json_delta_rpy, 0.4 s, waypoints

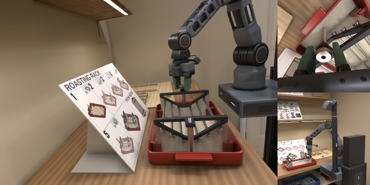R 416 198 131, 0 0 -100, -79 62 0, 38. Base. Camera 486 909 332, 17 -95 -28, -98 -13 -14

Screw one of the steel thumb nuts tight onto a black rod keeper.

{"arm": {"position": {"x": -0.3, "y": -0.4, "z": 0.8}, "rotation": {"roll": 0.0, "pitch": 0.0, "yaw": 48.7}}}
